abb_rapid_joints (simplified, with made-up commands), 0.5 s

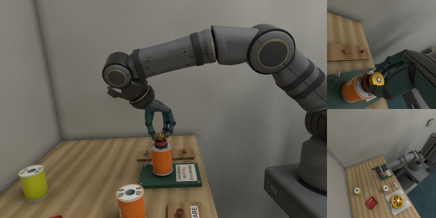R joints -4 40 -19 63 -12 107 137, 470 -125 132, 0 0 -100, -88 -47 0, 23, tips 13 22 104, 20 57 105, 6 58 105. Torso joints 507. Base. Camera 520 452 366, -11 -96 -27, -99 13 -6
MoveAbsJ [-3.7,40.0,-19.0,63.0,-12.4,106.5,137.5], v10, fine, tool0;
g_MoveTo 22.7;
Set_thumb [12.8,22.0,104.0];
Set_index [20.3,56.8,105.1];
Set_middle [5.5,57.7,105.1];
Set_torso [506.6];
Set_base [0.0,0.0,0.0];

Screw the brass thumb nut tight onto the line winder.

MoveAbsJ [-3.1,41.5,-19.3,60.7,-10.9,108.7,139.2], v20, fine, tool0;
g_MoveTo 7.7;
Set_thumb [14.6,31.3,101.6];
Set_index [19.3,52.0,103.7];
Set_middle [5.5,52.5,103.6];
Set_base [-0.1,-0.1,0.0];
